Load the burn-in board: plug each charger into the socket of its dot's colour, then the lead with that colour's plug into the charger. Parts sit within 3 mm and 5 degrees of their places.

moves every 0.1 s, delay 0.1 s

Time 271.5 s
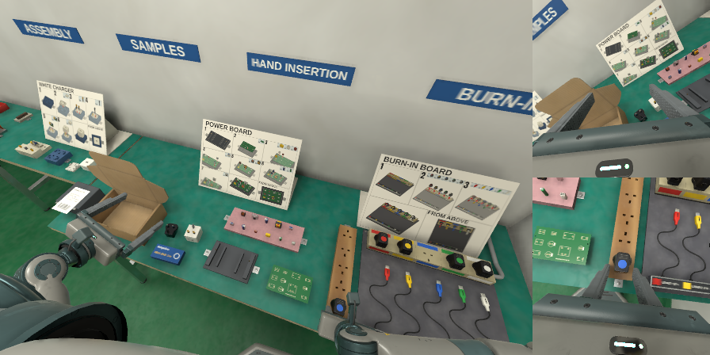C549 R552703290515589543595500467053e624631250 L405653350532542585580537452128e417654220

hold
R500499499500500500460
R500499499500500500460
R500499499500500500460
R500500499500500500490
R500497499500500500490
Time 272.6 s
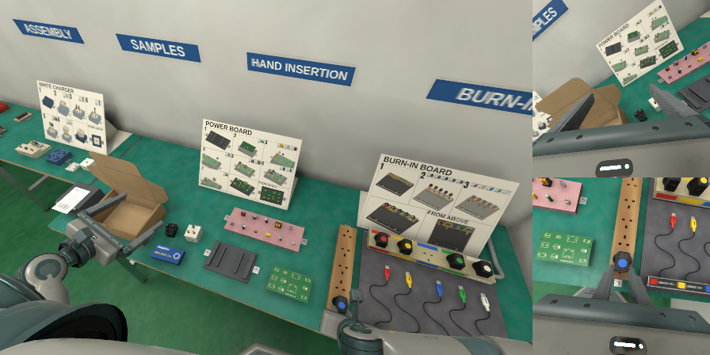C549 R552696291515589543595500468032e626629251 L405653350532542585580537452128e417654220

R551477523
R563488528e548447486
R567491531
R568493531
R568493531
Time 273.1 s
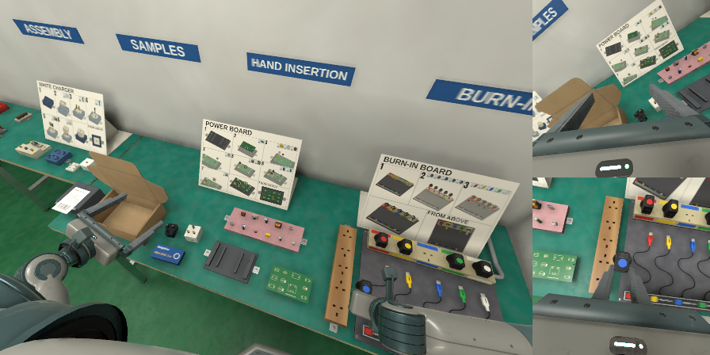C549 R571686300515589543595500468032e641612249 L405653350532542585580537452128e417654220

R568493531
R568492531
R568493531
R568492531
R567492531
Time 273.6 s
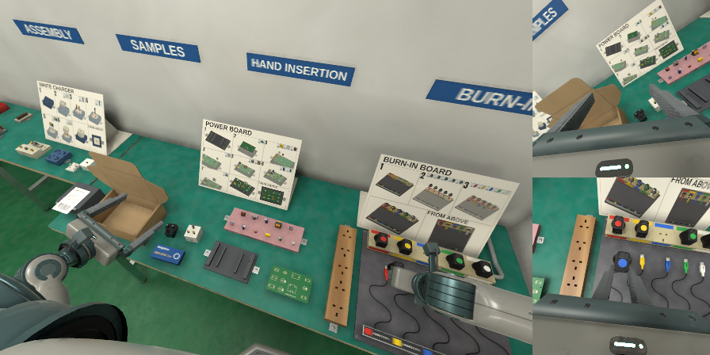C549 R598684313515589543595500468032e654594239 L405653350532542585580537452128e417654220

R567492531
R567493531
R565496530
R557506527
R545518521
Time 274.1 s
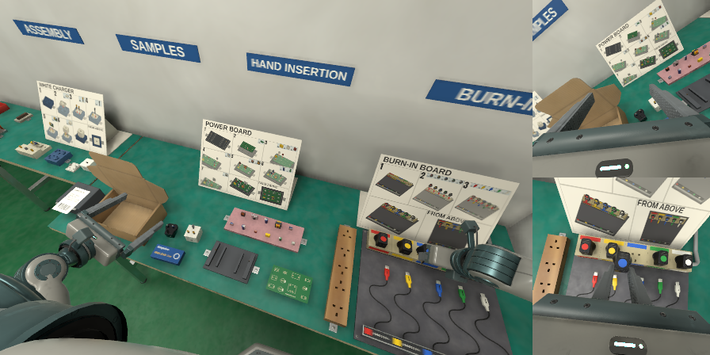C549 R626682325515589543595500468032e658583235 L405653350532542585580537452128e417654220

R529528513
R515530506
R505522501
R500512499
hold
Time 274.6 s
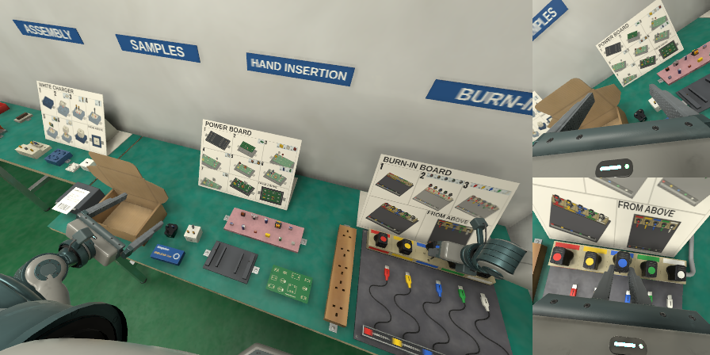C549 R638692331515589543595500468032e657585237 L405653350532542585580537452128e417654220

hold
hold
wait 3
R499497500
hold
hold
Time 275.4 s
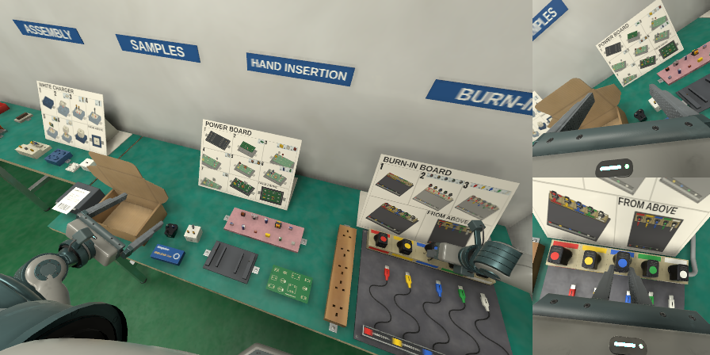C549 R638693331515589543595500467032e657586237 L405653350532542585580537452128e417654220

hold
R499499499
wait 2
R499501499
R499503498
R498506498501501500500
R499507498502501500500
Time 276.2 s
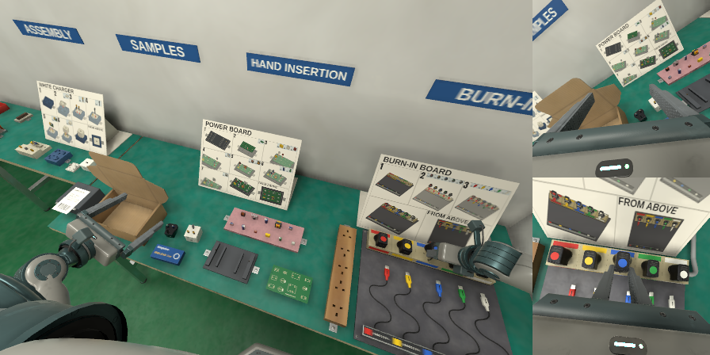C549 R638694331515589543595500467032e657586238 L405653350532542585580537452128e417654220

R499510498503501499500
R499512498
R499514498502500499500
R499515499
R499516499
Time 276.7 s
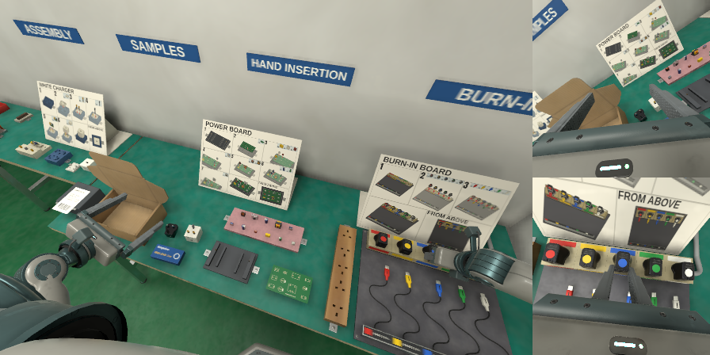C548 R638698331516587546594500467032e656589237 L405653350532542585580537452128e417654220

R499517499
R499515499
hold
R499503499
R499496499
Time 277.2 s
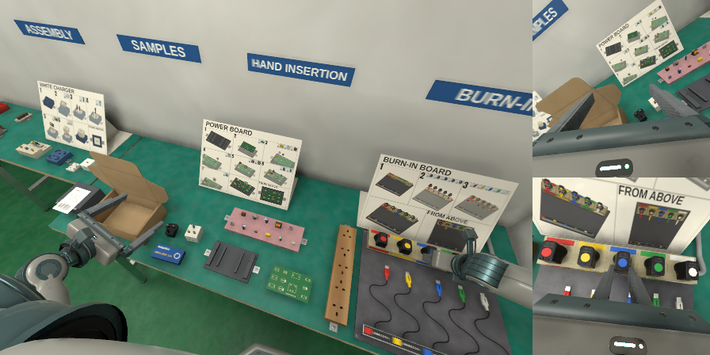C548 R639700332517586547594500467031e656592238 L405653351532542585580537452128e418654221

R499495499
hold
R499495499
hold
hold
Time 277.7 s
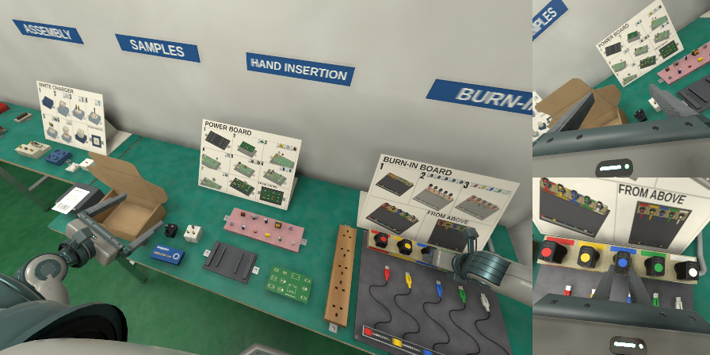C549 R638700331516588545594500467031e655591237 L405653350532542585580537452128e416654220

hold
R499496499501501500521
R499497499
R499500498500500500500
R499499498
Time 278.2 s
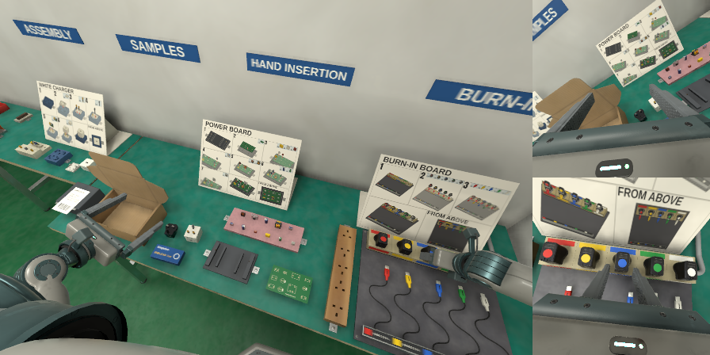C549 R638699331516587546594500466052e655590237 L405653350532542585580537452128e417654220

R497489496
R493478491500500500495
R478475487503500499500e505491490
R461480483505500498495
R446492484507500497500
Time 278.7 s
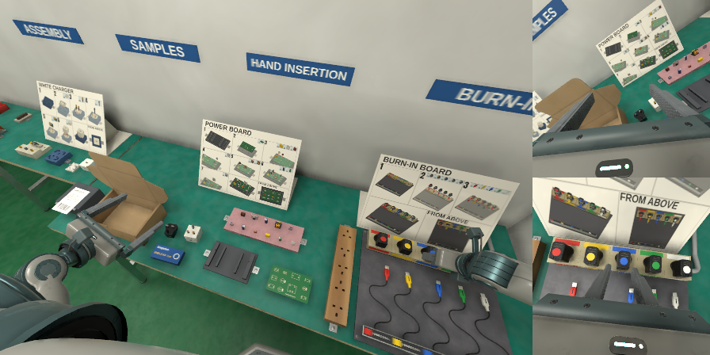C549 R635694328516587547594500467042e656588235 L405653350532542585580537452128e417654220

R438502486508501497494
R435510489509501497500
R436513490510501497497
R444511491509500497500
R454508493507500498500
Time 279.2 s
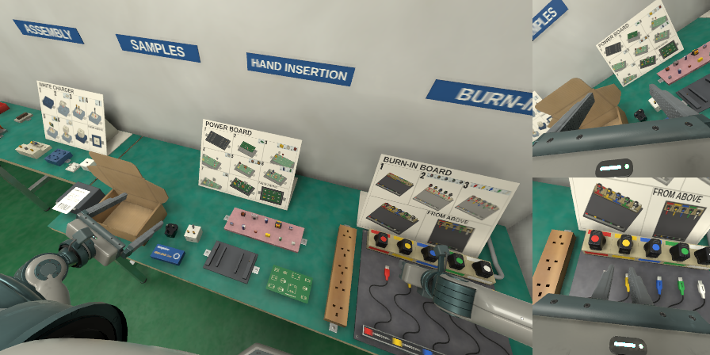C549 R611696323520580556594500466033e652598235 L405653350532542585580537452128e417654220

R471504495505500498500
R485502497
hold
hold
hold
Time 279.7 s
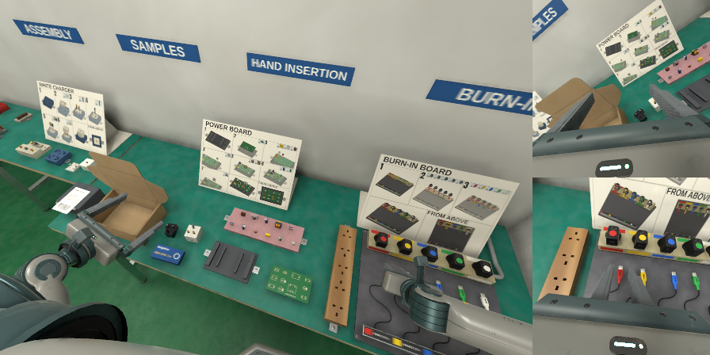C549 R601698322522577560594500466033e647608237 L405653350532542585580537452128e417654220

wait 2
R500511501
R501522503499500500500
R502532505
R502532505499499501500
R501523503
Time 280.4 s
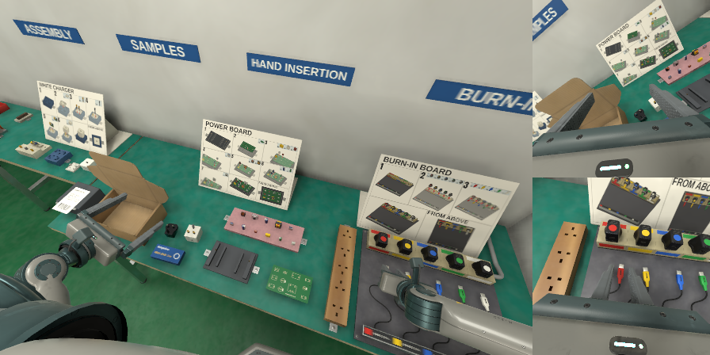C549 R602704323522577560594500466033e646610238 L405653350532542585580537452128e417654220

R500512501
hold
hold
hold
R500499499500500500467
hold
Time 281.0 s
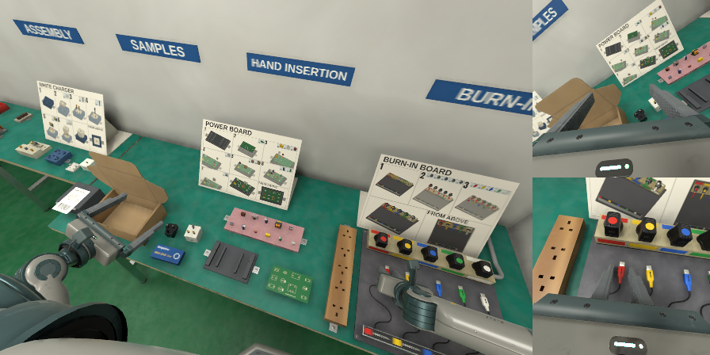C549 R602709324521577560594500467033e644612238 L405653350532542585580537452128e417654220

hold
hold
R499497500
R498488503
R495477508
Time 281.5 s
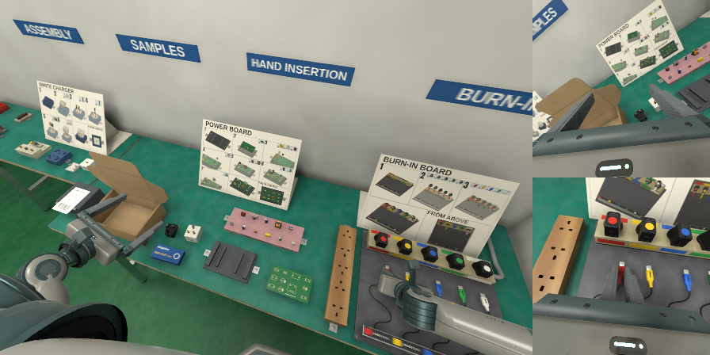C549 R602709324521578560594500467015e644612238 L405653350532542585580537452128e417654220

R490471518
R485472528499500499500
R487480533
R492487532
R497493522
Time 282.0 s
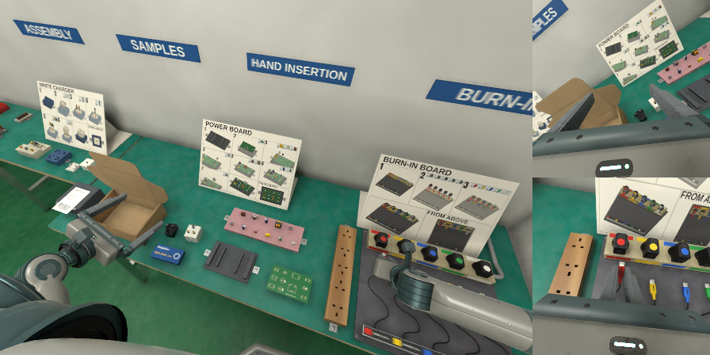C549 R598700333521578559594499467015e644610244 L405653350532542585580537452128e417654220

R500496511
hold
hold
hold
hold
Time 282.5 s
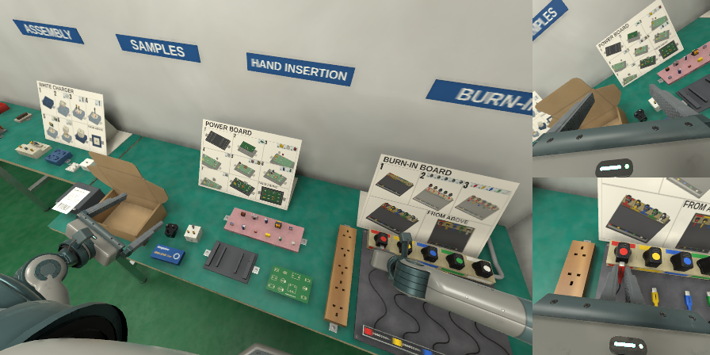C549 R598699337521578559594499467015e643610248 L405653350532542585580537452128e417654220

hold
hold
R500500499
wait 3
R499499501
R500499502
R501498504500499501500
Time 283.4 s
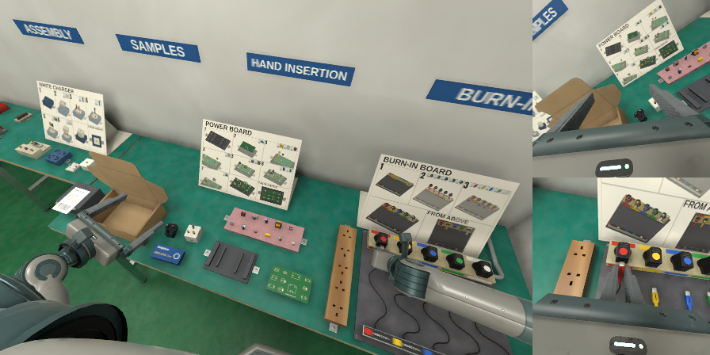C549 R598699337521578559594499467015e643610248 L405653350532542585580537452128e417654220

R502498506
R503497507e502494506
R503496509
R504495510
R504494513
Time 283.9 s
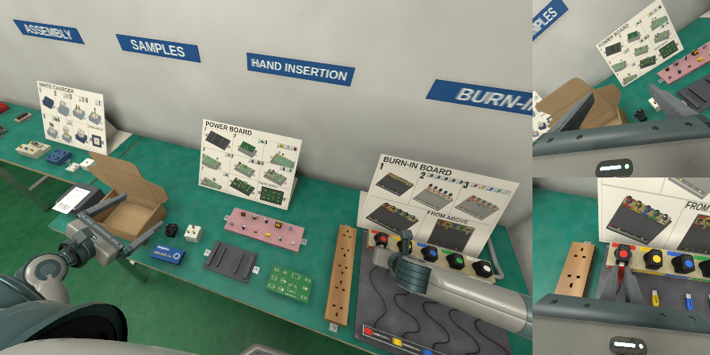C548 R598699339520579558595500468015e643609250 L405653350532542585580537452128e417654220

R505494514
R505494515
R505494514503499499500
R503496509
R501499502
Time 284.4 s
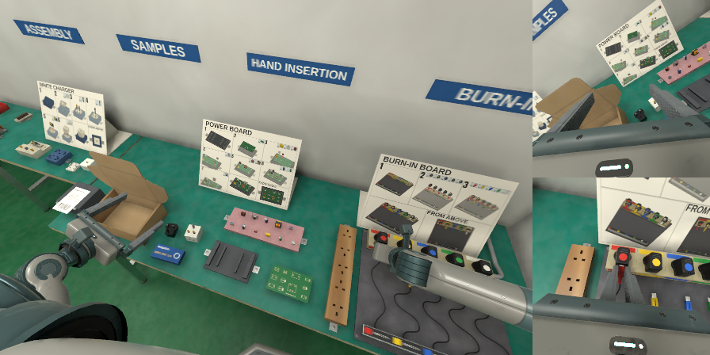C548 R599698341519580557595500468015e643607252 L405653350532542585580537452128e417654221

R499502496
R498503494
hold
hold
hold
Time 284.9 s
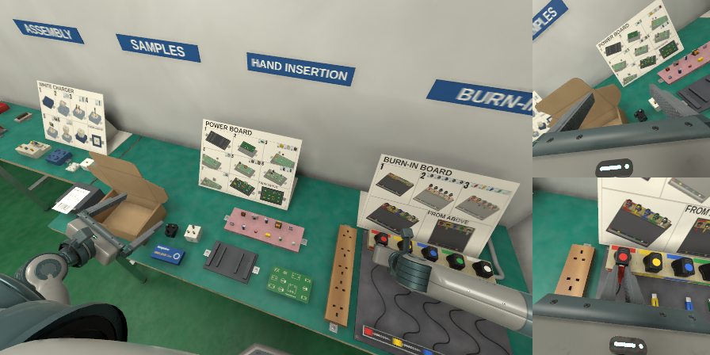C549 R599698340520578559595500468015e643609250 L405653350532542585580537452128e417654220

hold
hold
R499500498499500500518
hold
hold
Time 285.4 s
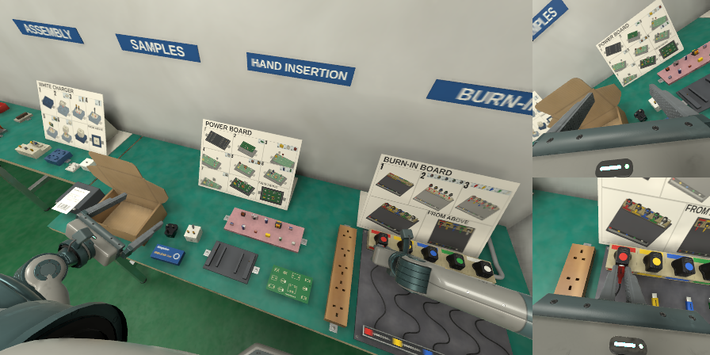C549 R599699340520578559595500468031e643609249 L405653350532542585580537452128e417654220

R499497498
R498488492
R498480482
R510481469501498500500
R524489458501496500500
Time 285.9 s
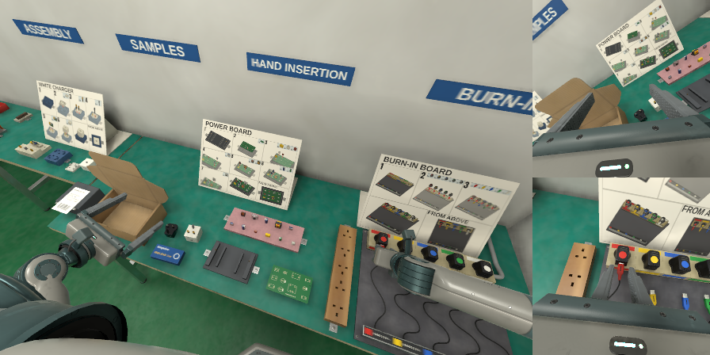C549 R598695337520578559595500468033e644607248 L405653350532542585580537452128e417654220

R539502452501494500500
R545510453501493500500
R543513459501493500500
R535512467
R522507479500496500500
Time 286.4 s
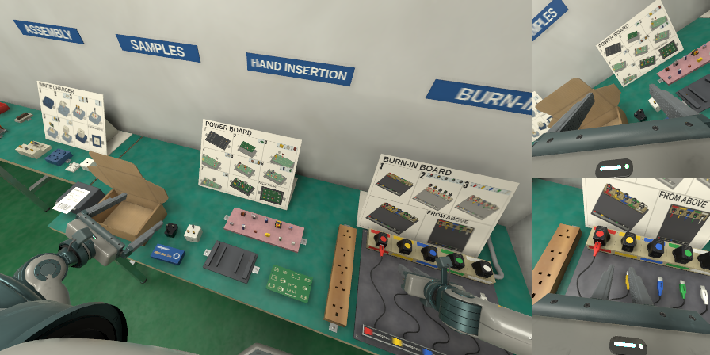C548 R613697320515577562597500476033e653598231 L405653350532542585580537452128e417654221

R511503489
hold
hold
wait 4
R498499500
hold
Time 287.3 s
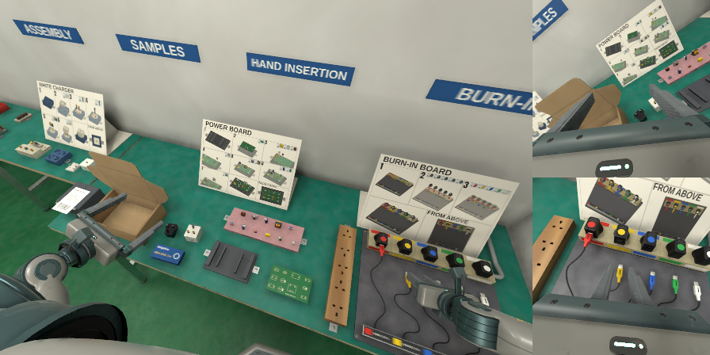C549 R618698316513578562598500478033e655595225 L405653350532542585580537452128e417654220

hold
hold
hold
R500509501501500499500
R500520503
R500529505
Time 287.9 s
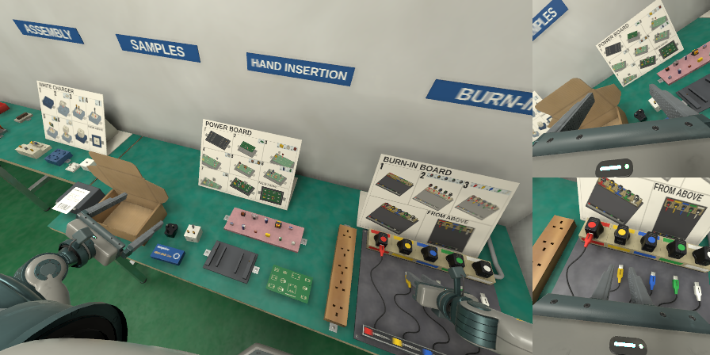C549 R617699316514577562598500478033e655596225 L405653350532542585580537452128e417654220

R501529506501499500500
R501521504
R501511502
hold
hold
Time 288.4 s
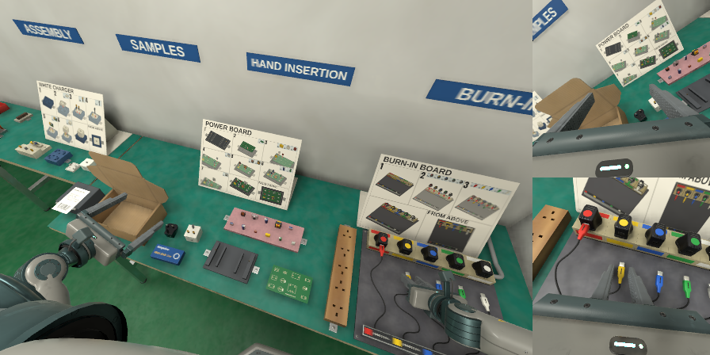C549 R618709318513577563598500479033e652602227 L405653350532542585580537452128e417654220

hold
hold
R499499499500500500467
hold
hold
hold
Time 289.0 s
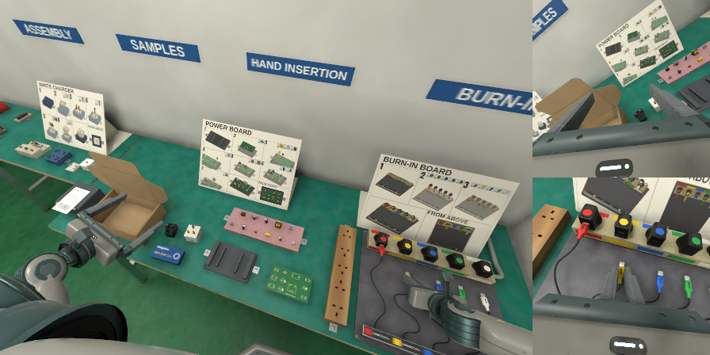C549 R618709318513577563598500480015e652602227 L405653350532542585580537452128e417654220

R499493501500501499500
R498482504500502499500
R496474512499505500500
R494471523499509500500
R493475530498511500500e496499530
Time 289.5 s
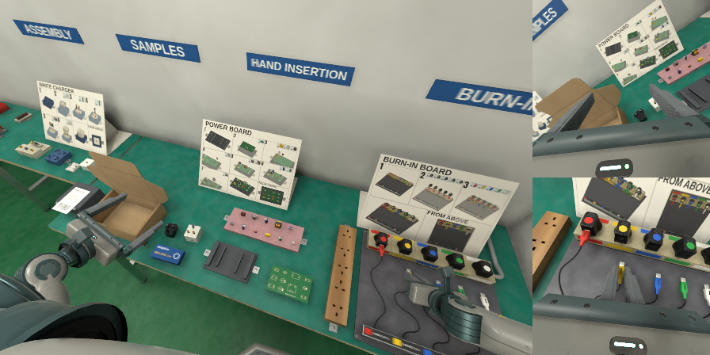C548 R617704320515577562597500476015e652601228 L405653350532542585580537452128e417654220

R496482532499509500500
R499489526499506500500
hold
hold
hold
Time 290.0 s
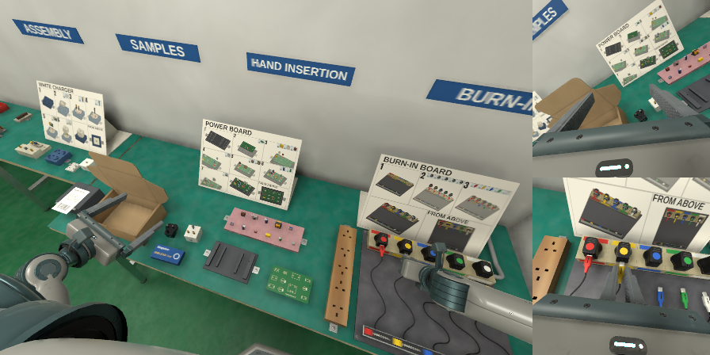C549 R617698330521578559594500467015e651601237 L405653350532542585580537452128e417654220

hold
hold
R500499502
R500499503
R501499505
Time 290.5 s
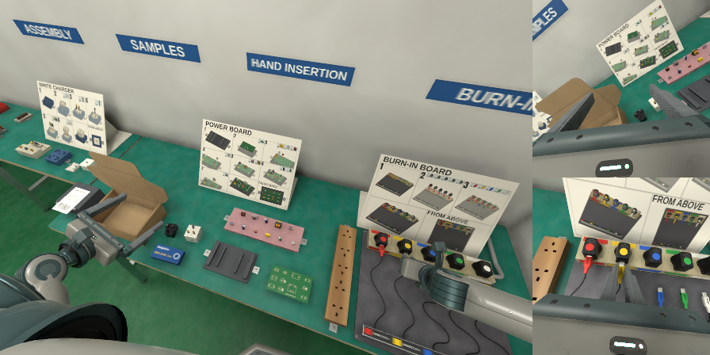C549 R617698331521578559594500467015e651601238 L405653350532542585580537452128e417654220

R502498506
R502497507
R503496509
R503495511
R504494513501500500500
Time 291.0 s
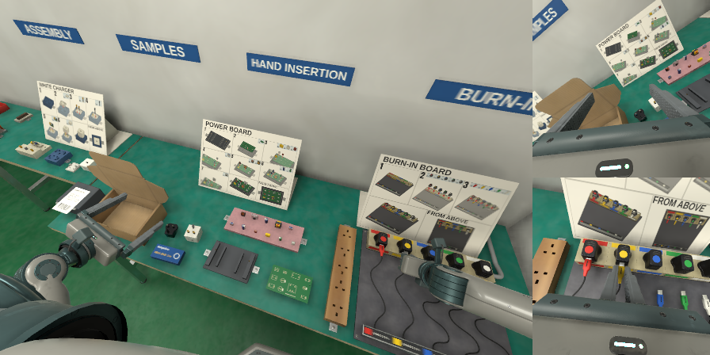C548 R617698333521579558594500467015e651600240 L405653350532542585580537452128e417654221

R505494515
R505494515
hold
R503496510
R501499503
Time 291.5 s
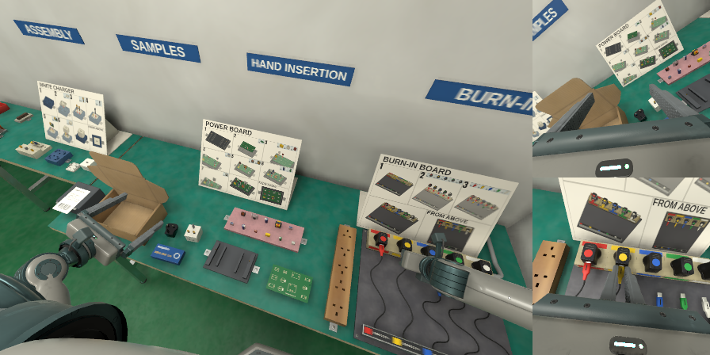C548 R618698335520580557594500467015e651599242 L405653351532542585580537452128e417654221

R498502496
R498502495
R498502495
hold
hold
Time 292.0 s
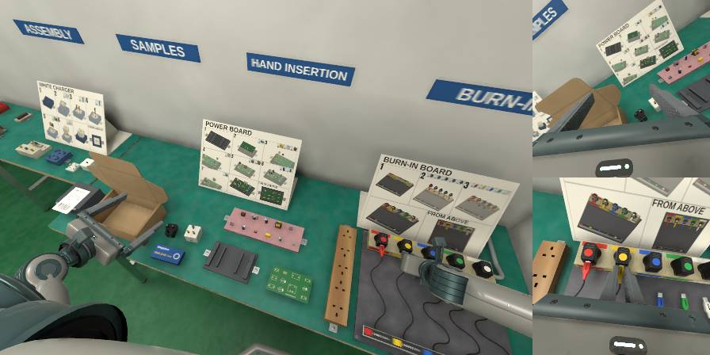C549 R618698333521578559594500467015e650601239 L405653350532542585580537452128e417654220

R498500497
hold
R498500498500500500518
R499500498
hold
R500498500
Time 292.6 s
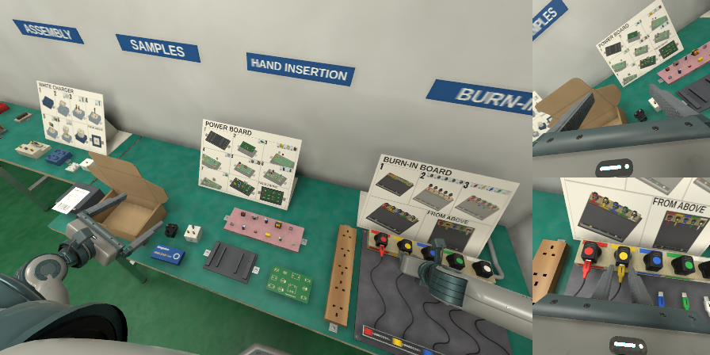C549 R617699333521578559594500467033e650601239 L405653350532542585580537452128e417654220

R499492495
R497482486
R505478474500499500500
R521484462
R538497454501499500500
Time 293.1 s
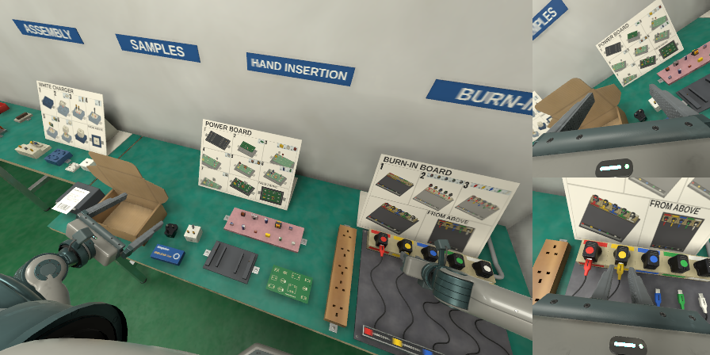C549 R617695330521578559594500467033e652598236 L405653350532542585580537452128e417654220

R550509452502499500500
R551514455
R546513462
R533509473501499500500
R518505484
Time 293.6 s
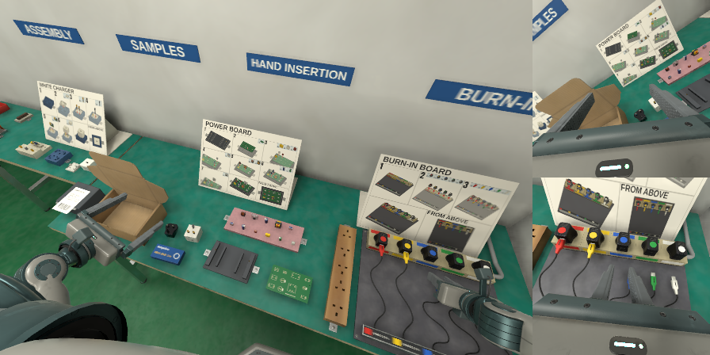C548 R635697313520577561595500468033e657590219 L405653350532542585580537452128e417654221

hold
hold
hold
hold
R500509502500500499500
R501520504
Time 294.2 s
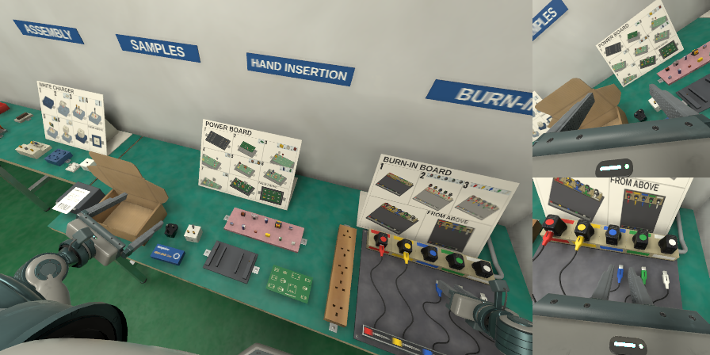C549 R640698309520576561595501469033e658588215 L405653350532542585580537452128e417654220

R502528506
R502529506
R501520504
R500511502
R500503500500500499500
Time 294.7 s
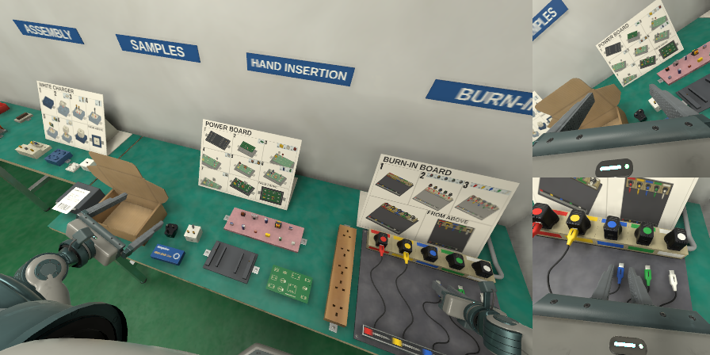C549 R640708311520576562595500469033e655595219 L405653350532542585580537452128e417654220

hold
hold
hold
R499499499500500500467
hold
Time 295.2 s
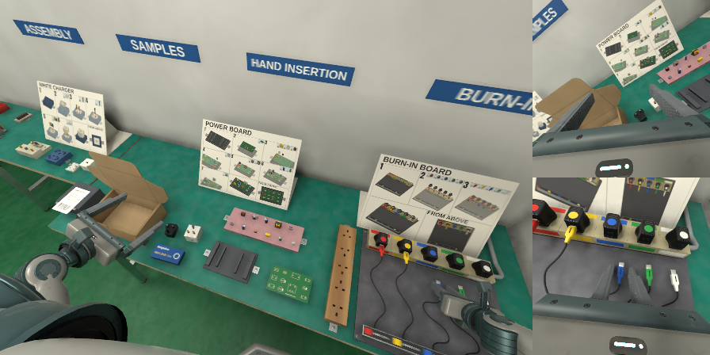C548 R641709311521576561595499469033e655596219 L405653350532542585580537452128e417654220

hold
hold
R498492501
R496481505
R491473513
R484471523499501501500e503490517
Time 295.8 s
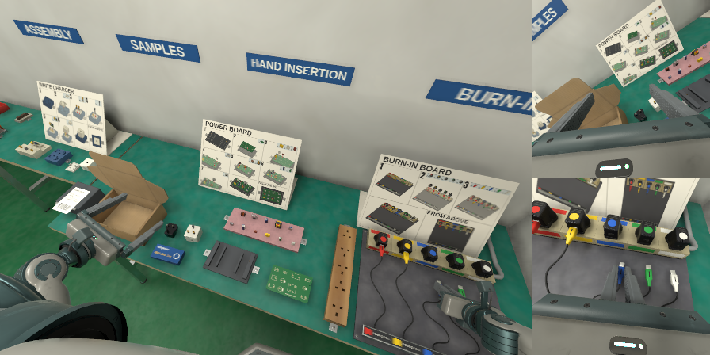C548 R640707312521576561595499469015e656595219 L405653350532542585580537452128e417654220

R482476531e501495524
R486483534499501501500
R492490527
R497494517
hold
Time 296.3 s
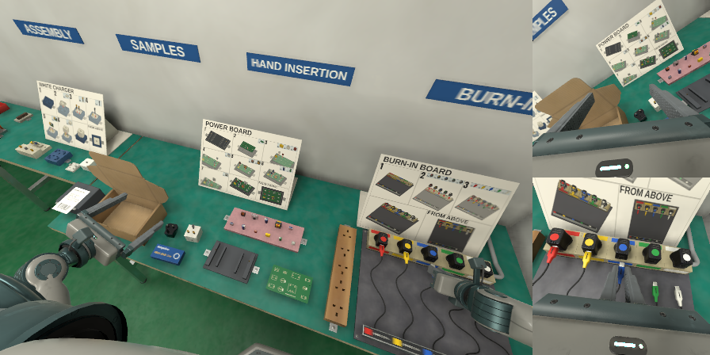C549 R635699322520577560595500468015e656592226 L405653350532542585580537452128e417654220

hold
hold
hold
R500500501
R501500502
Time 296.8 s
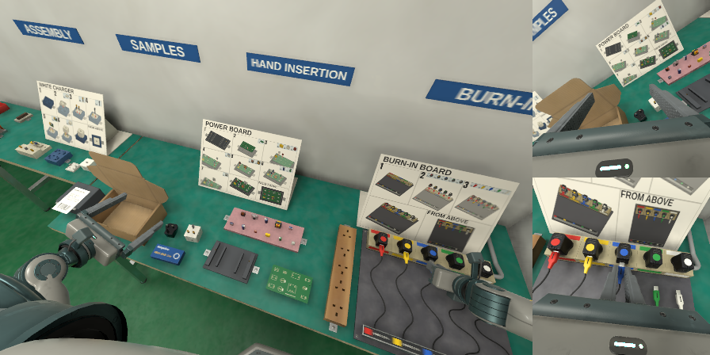C548 R635698324520577560595500468015e656592228 L405653350532542585580537452128e417654220

R502499504
R502498505
R502497507
R502496509
R503495511
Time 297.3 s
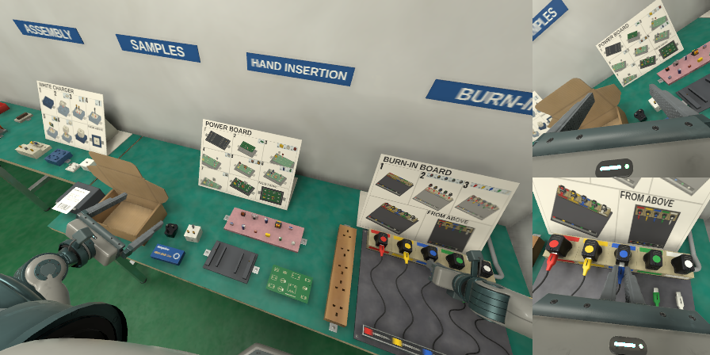C548 R636698326520577560595500468015e656592229 L405653350532542585580537452128e417654220

R504494513
R505494514
R505494515
R505494514
R503496510
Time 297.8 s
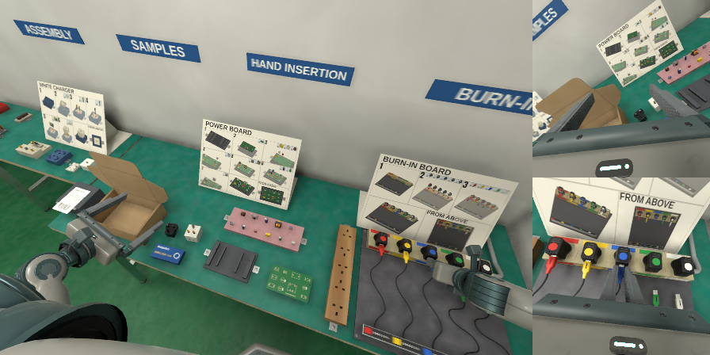C548 R637698329520579559595500468015e656592232 L405653351532542585580537452128e417654221

R501498502
R498501496
R498502494
R498502495501500499500
hold
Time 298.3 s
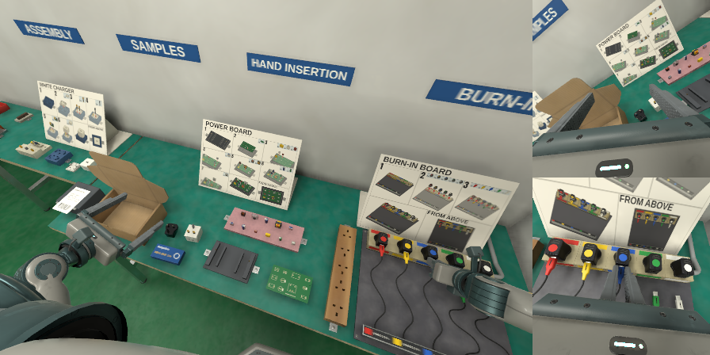C548 R637698328521577560595500468015e656592230 L405653350532542585580537452128e417654221

hold
R498500497
hold
R498500497499500500518
R498500498
hold
